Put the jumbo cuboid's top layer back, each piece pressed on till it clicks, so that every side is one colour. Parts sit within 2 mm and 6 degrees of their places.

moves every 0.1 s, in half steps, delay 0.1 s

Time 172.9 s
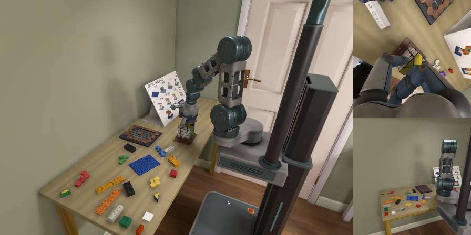C529 R522647506488596525541482589030t500476658i477500597m500524658r514500632e559534447

R506484514496500502500
R510488524494500502500
R510498524496500502500
R508508516
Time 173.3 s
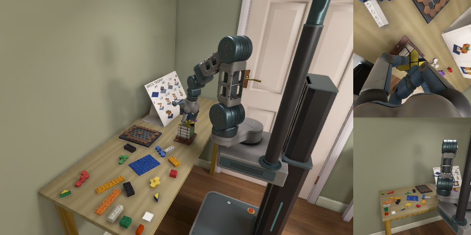C529 R524645510487597522541485590030t500476658i477500597m500524658r514500632e559534448

R506514508e498506514
R502514504498500500500e500508512
R502514502
R502520504
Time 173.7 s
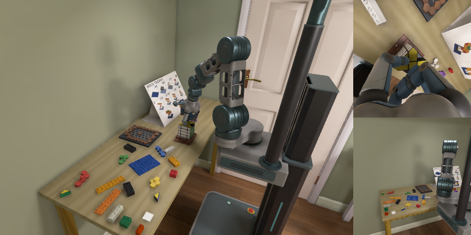C529 R524646510486597520541487590028t500478656i477500597m500524658r514500632e559535450

R504524504t500496503
R504528506t500493505
R506528506t500491506
R506526508t500489507
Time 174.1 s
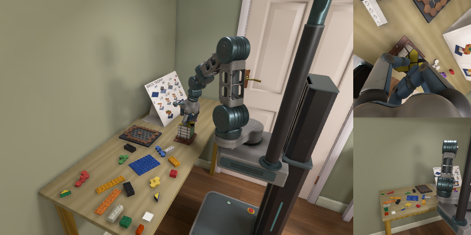C529 R524647510485597520541488591026t500479656i477500597m500524658r514500632e559535451

Rt500488507
Rt500485507
R504530506504502496500t500483507
Rt500481506
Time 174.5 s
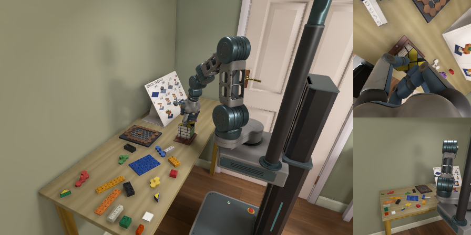C529 R524646510485597519541488591028t500478658i477500597m500524658r514500632e559535451

Rt500479505
R502526504t500479505
R502514502t500480504
R498494496504498496500t500483504
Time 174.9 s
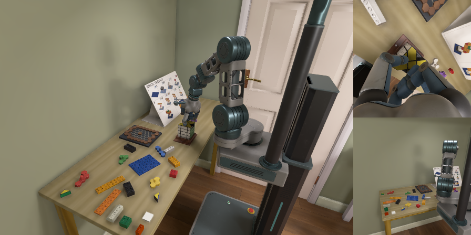C529 R525646512485597520541488590034t500472658i477500597m500524658r514500632e559535451

R494468490502492494500t500487503
R480460474502480492500t500501501
R462470450500462488500t500513497
R455498436500448482500t500515497
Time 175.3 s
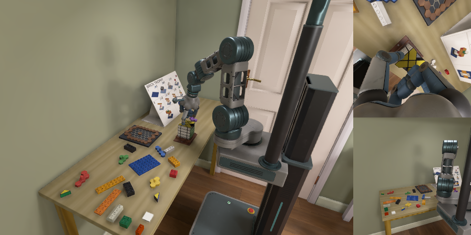C529 R521640506488598518526486595041t500465661i477500597m500524658r514500632e561535445

R453520436500440480500t500510497
R454534442502438480500t500505498
R458540446504436480500
R460544448506436482500
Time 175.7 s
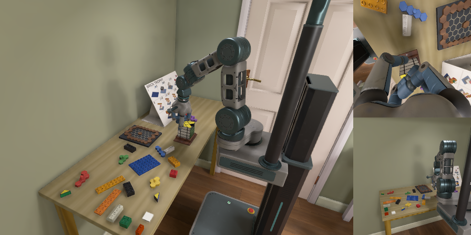C529 R512646493495599516480484597030t500475658i477500597m500524658r514500632e556536446

R464546448506440484500
R466546452508446486500e462522490
R470544458508454488500e462524488
R476538462506464492500
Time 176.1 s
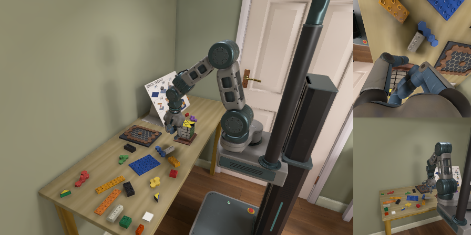C529 R505655482499598520442483579030t500475657i477500597m500524658r514500632e548540444

R478532472506474496500
R484526478504482498500
R490518482502488498500
R494510490
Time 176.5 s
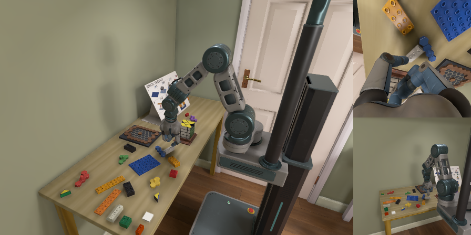C529 R501661477499597523430483569030t500475657i477500597m500524658r514500632e543542443

hold
hold
R500500502
hold
hold
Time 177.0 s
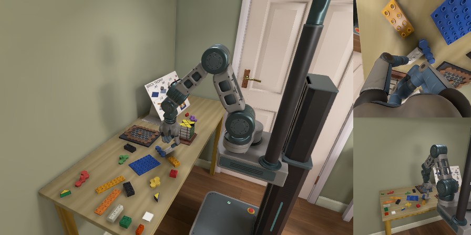C529 R501661477499597523429483569030t500475657i477500597m500524658r514500632e543542443

R500500500
R500506500
R502518502
R502530504
R502538504
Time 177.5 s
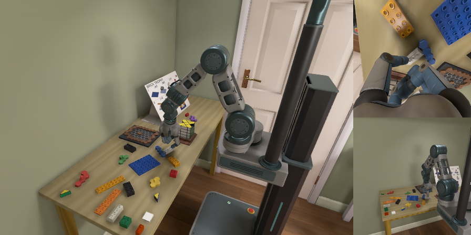C529 R501664477499597523430483569030t500475657i477500597m500524658r514500632e540544444

R502536502
R502528500
R500516500
R500506500
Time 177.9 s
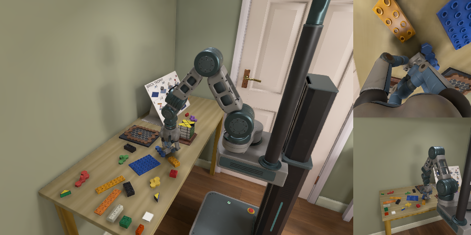C529 R501671478499597523430483569030t500475657i477500597m500524658r514500632e536546446

hold
hold
Rt500509500m500493500
hold
Rm500492500
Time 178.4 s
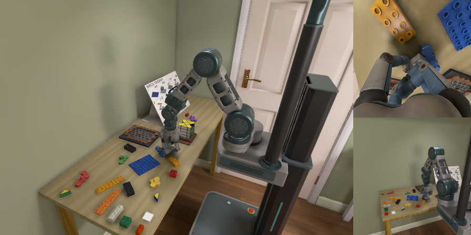C529 R501671478499597523430483569024t500479658i477500597m500522658r514500632e536547446

hold
Rt500503500m500493499
Rt500505499m500491497
Rt500506498m500488496
Rt500507497m500487494
Rt500508495m500487493
Rt500509494m500488494
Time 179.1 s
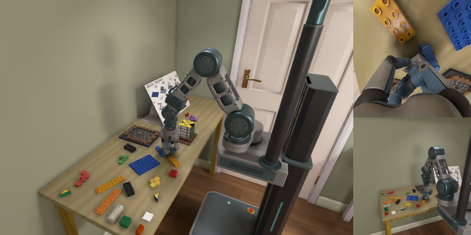C529 R501671478499597523430483569015t500483659i477500597m500517659r514500632e536546446

hold
hold
hold
R506502508
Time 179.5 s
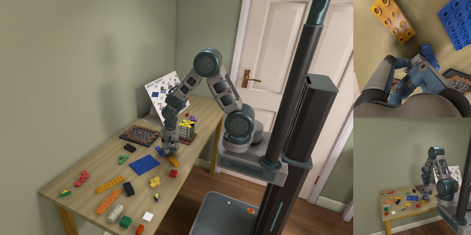C529 R501671478499597523430483569015t500484657i477500597m500518659r514500632e536546446

R512502516500498500500
R518502522500488500500
R520502524500476500500
R518500524500466500500
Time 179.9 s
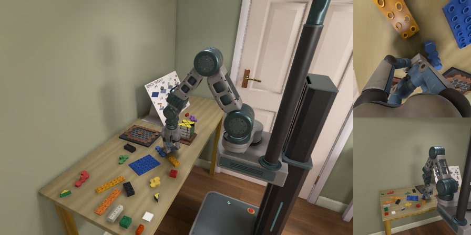C529 R503671481497597523425482564015t500484657i477500597m500518659r514500632e538545448

R516502522500460498500
R514502518500458498500
R514502516500458500500
R514502518500458500500t500499502m500496498e522498514
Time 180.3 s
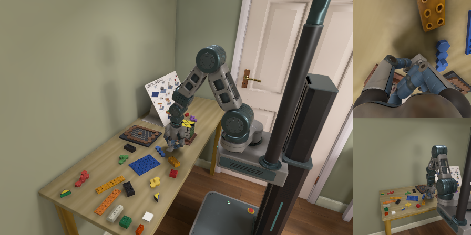C529 R506671484491597522410482540014t500485656i477500597m500518659r514500632e541543452

R514500520500458500500t500499503m500494497e524502514
R514500518500460500500m500494496e518500518
R512500518500464500500t500503501m500494496e518502518
R510502516500472498500t500505498m500493496e514502512
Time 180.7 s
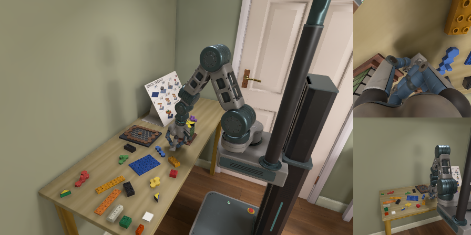C529 R509671488485597518402482512015t500482660i477500597m500516658r514500632e545544455

R508500512500482500500t500506496e510504510
R504502508500492500500
hold
Rt500502498m500500502
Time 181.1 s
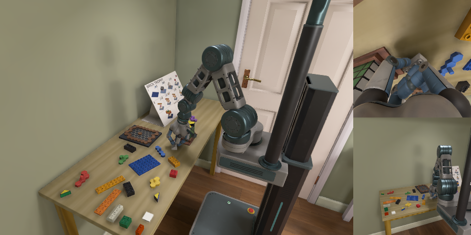C529 R510671490483597516402482501014t500483658i477500597m500516657r514500632e546544456

Rt500502498
Rt500503497m500498502
Rt500491498m500507500
Rt500491498
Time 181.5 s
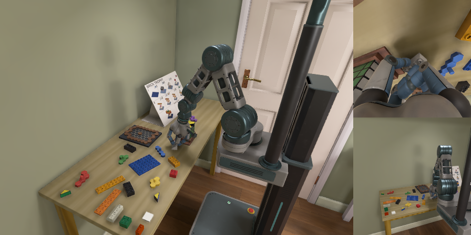C529 R510670490483597516402482501014t500483657i477500597m500516659r514500632e547544456

Rt500490498
R500500500t500495502m500507500
Rt500500502m500503499
Rt500502502
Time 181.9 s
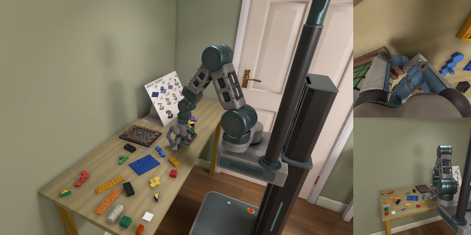C529 R510671490483597516402483501033t500472656i477500597m500524658r514500632e546544456

Rm500499500
Rt500502500
hold
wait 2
R500490500
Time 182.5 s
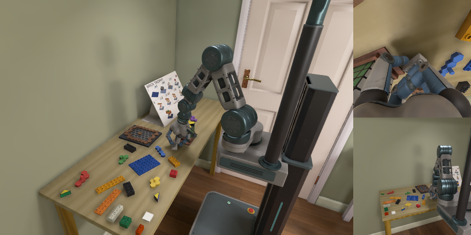C529 R510671490483597516402483501029t500476657i477500597m500524658r514500632e546544456

R500480500
R498462498
R494450494
R486448486
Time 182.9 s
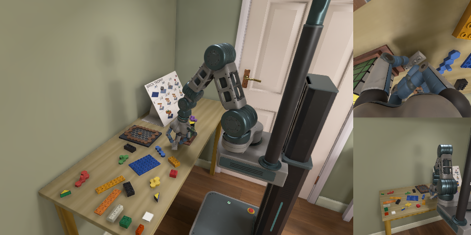C529 R510666490483597516402482501029t500476657i477500597m500524658r514500632e549542454

R478456478
R474466474
R476476478
R482486484
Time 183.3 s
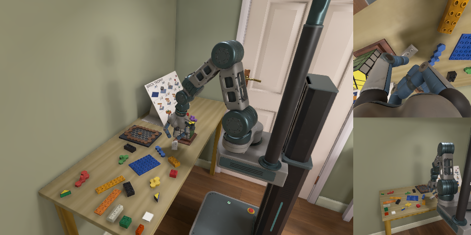C529 R505656485483597516402483501029t500476657i477500597m500524658r514500632e554538446

R488492490
hold
hold
hold
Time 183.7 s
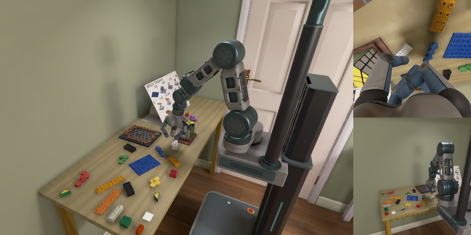C529 R503655483483597516402483501029t500476657i477500597m500524658r514500632e554538445

R498498500
R494498500
R484498502500502502500
R472498504
R458498502498504504500
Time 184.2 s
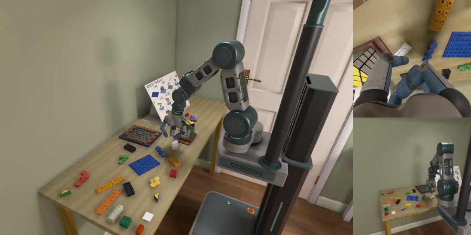C529 R501654483482597516402482502029t500476657i477500597m500524658r514500632e553539445

R446498502498508506500
R436496499498510508500
R426496497498510508500
R414494495498510510500e452508516
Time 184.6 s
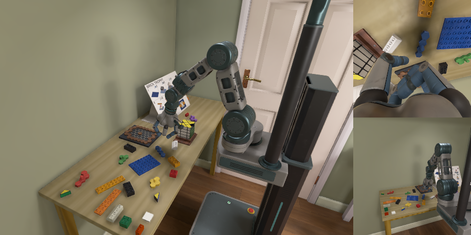C529 R489654484479597516403478508029t500476657i477500597m500524658r514500632e546541447

R404494493496512510500e446508518
R398496489496514512500e444514516
R394496481494514514500e444518514
R388494473492514514500e444518512
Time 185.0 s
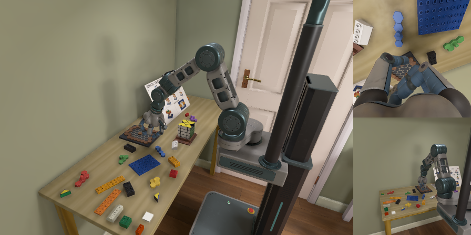C529 R468653481474595516406472517029t500476657i477500597m500524658r514500632e534544450

R384494469492516514500e438520511
R384494461490516514500e438522509
R388494453488516516500e442524508
R392494445486516516500e444524506
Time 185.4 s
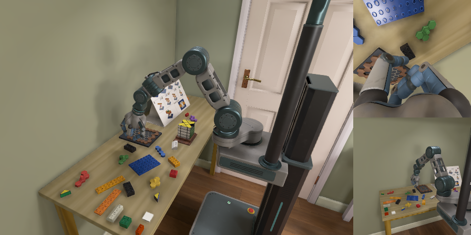C529 R444651474467594513411465530029t500476657i477500597m500524658r514500632e520548452

R397496437486516516500e446526504
R403496431484516514500e448528502
R411496425482516514500e454530498
R421496419482516514500e460530496
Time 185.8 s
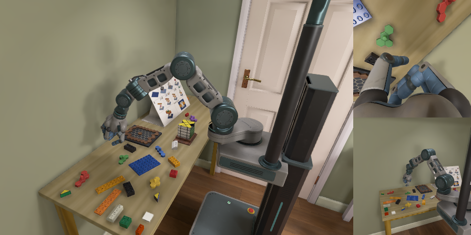C529 R422651460460591507420461545029t500476657i477500597m500524658r514500632e509555452

R431498415480516514500e466530494
R443498414478514512500e472530494
R455498412478514510500e476530492
R465500412480512508500e482530492
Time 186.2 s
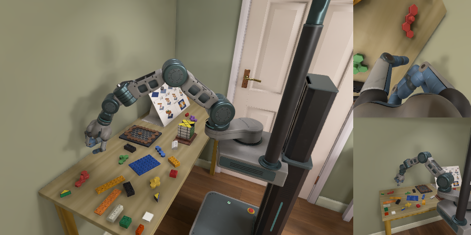C529 R408650441453588499429462560029t500476657i477500597m500524658r514500632e503562450

R475500414480512508500e486530492
R483498418480510506500e492528492
R491498424480510504500e496526490
R497500428482508504500e500524492
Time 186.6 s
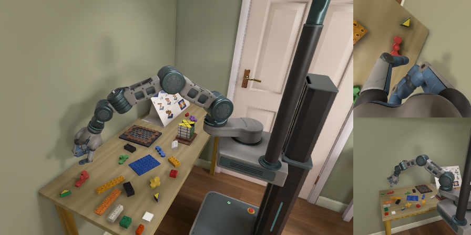C529 R403650423449586491436469571029t500476657i477500597m500524658r514500632e500568448

R503500434484508504500e502522492
R504498444486506502500e506518494
R506500452486504502500e502514494
R506502460488504500500e502514496
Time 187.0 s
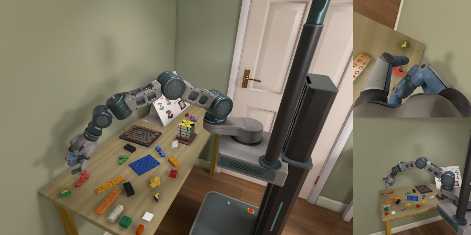C529 R404650410447583485441476577029t500476657i477500597m500524658r514500632e501572446

R508500470492504500500e504514498
R506498480494502500500
R504500488
hold
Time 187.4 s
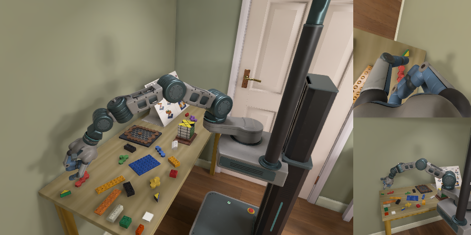C529 R405650404447583481443481580029t500476657i477500597m500524658r514500632e502574446

R500500498
hold
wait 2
R496508498
R488520496
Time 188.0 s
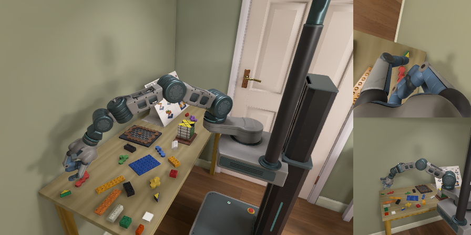C529 R405650403447583481442481580029t500476657i477500597m500524658r514500632e502574446

R478538494500502502500
R470552490
R470558490
R474558492
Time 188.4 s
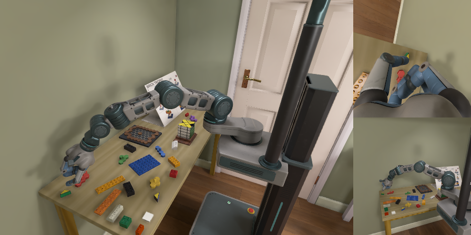C529 R400659402446582482443481580029t500476657i477500597m500524658r514500632e497584442

R484552496
R492544498
R498530498
R500518500
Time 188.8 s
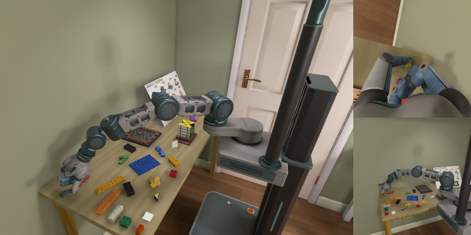C529 R397669401446582482443481580029t500476657i477500597m500524658r514500632e495593439

R500508500
hold
hold
hold
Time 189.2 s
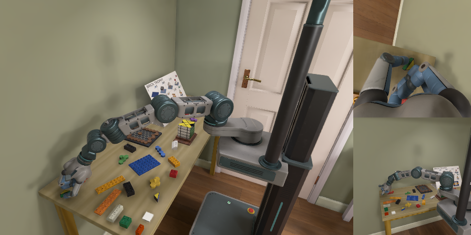C529 R397671401446582482443481580029t500476657i477500597m500524658r514500632e495593439

Rt500506500m500493500
hold
Rm500493500
hold
Rt500502500m500496499
Rt500503500m500495499
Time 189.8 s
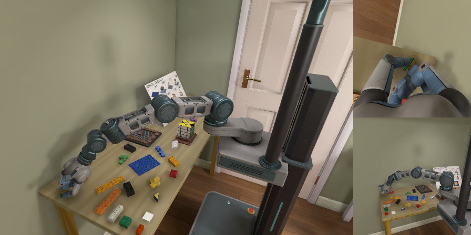C529 R397671401446582482443481580018t500481658i477500597m500518658r514500632e495593439

Rt500504500m500493498
Rt500504499m500492497
Rt500504498m500491495
Rt500505497m500492496
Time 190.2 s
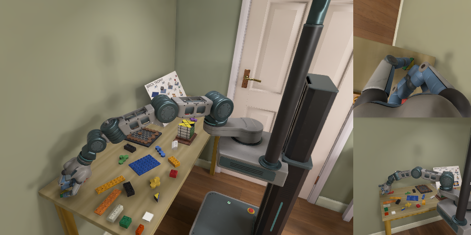C529 R397671401446582482443481580016t500482659i477500597m500517659r514500632e495593439

hold
hold
R500484500
R502468502
